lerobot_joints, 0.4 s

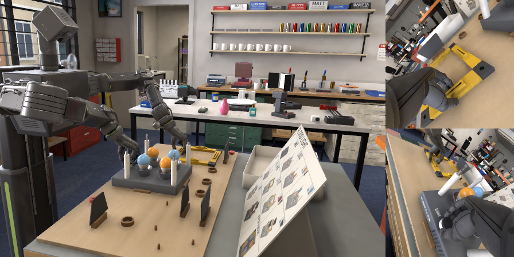R joints 99 35 -114 135 45 -62 84, 388 -31 68, -4 -1 -100, 86 51 -4, 22, tips 13 20 104, 21 55 106, 5 55 105, -8 36 47, -18 35 43. L joints 99 63 -123 119 41 -51 77, 498 254 24, 0 0 -100, -100 1 0, 20, tips 13 -24 105, 20 -57 105, 5 -57 105, -9 -36 47, -18 -35 43. Torso joints 734. Base. Camera 859 -964 476, -23 94 -26, 97 25 3
{"right_j1.pos": 99.1, "right_j2.pos": 35.5, "right_j3.pos": -114.0, "right_j4.pos": 135.2, "right_j5.pos": 45.2, "right_j6.pos": -62.2, "right_j7.pos": 83.9, "right_grip.pos": 27, "right_thumb_x.pos": 13.3, "right_thumb_y.pos": 20.4, "right_thumb_z.pos": 104.2, "right_index_x.pos": 20.7, "right_index_y.pos": 54.8, "right_index_z.pos": 105.5, "right_middle_x.pos": 5.2, "right_middle_y.pos": 55.3, "right_middle_z.pos": 105.1, "right_ring_x.pos": -8.4, "right_ring_y.pos": 36.4, "right_ring_z.pos": 47.1, "right_little_x.pos": -18.2, "right_little_y.pos": 34.7, "right_little_z.pos": 42.7, "left_j1.pos": 98.6, "left_j2.pos": 63.4, "left_j3.pos": -122.5, "left_j4.pos": 119.2, "left_j5.pos": 41.1, "left_j6.pos": -51.0, "left_j7.pos": 77.3, "left_grip.pos": 25, "left_thumb_x.pos": 12.6, "left_thumb_y.pos": -24.0, "left_thumb_z.pos": 104.8, "left_index_x.pos": 19.8, "left_index_y.pos": -56.9, "left_index_z.pos": 105.2, "left_middle_x.pos": 4.8, "left_middle_y.pos": -57.0, "left_middle_z.pos": 105.2, "left_ring_x.pos": -8.7, "left_ring_y.pos": -35.9, "left_ring_z.pos": 47.1, "left_little_x.pos": -18.4, "left_little_y.pos": -35.2, "left_little_z.pos": 42.8, "t1.pos": 733.8, "forward.pos": 0.0, "left.pos": 0.0, "turn_left.pos": 0.0}

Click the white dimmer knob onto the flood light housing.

{"right_j1.pos": 100.2, "right_j2.pos": 35.9, "right_j3.pos": -113.0, "right_j4.pos": 137.6, "right_j5.pos": 43.9, "right_j6.pos": -64.7, "right_j7.pos": 85.6, "right_grip.pos": 40, "right_thumb_x.pos": 13.2, "right_thumb_y.pos": 16.6, "right_thumb_z.pos": 104.2, "right_index_x.pos": 20.1, "right_index_y.pos": 60.9, "right_index_z.pos": 105.5, "right_middle_x.pos": 5.3, "right_middle_y.pos": 60.7, "right_middle_z.pos": 105.1, "right_ring_x.pos": -8.4, "right_ring_y.pos": 36.4, "right_ring_z.pos": 50.1, "right_little_x.pos": -17.2, "right_little_y.pos": 32.7, "right_little_z.pos": 44.7, "left_j1.pos": 98.4, "left_j2.pos": 63.3, "left_j3.pos": -122.6, "left_j4.pos": 119.0, "left_j5.pos": 40.7, "left_j6.pos": -50.8, "left_j7.pos": 77.3, "left_grip.pos": 7, "left_thumb_x.pos": 13.6, "left_thumb_y.pos": -52.1, "left_thumb_z.pos": 93.7, "left_index_x.pos": 17.9, "left_index_y.pos": -44.5, "left_index_z.pos": 101.5, "left_middle_x.pos": 4.7, "left_middle_y.pos": -44.3, "left_middle_z.pos": 99.9, "left_ring_x.pos": -9.0, "left_ring_y.pos": -35.3, "left_ring_z.pos": 46.9, "left_little_x.pos": -18.1, "left_little_y.pos": -35.2, "left_little_z.pos": 42.7, "t1.pos": 733.7, "forward.pos": 0.0, "left.pos": 0.0, "turn_left.pos": 0.0}
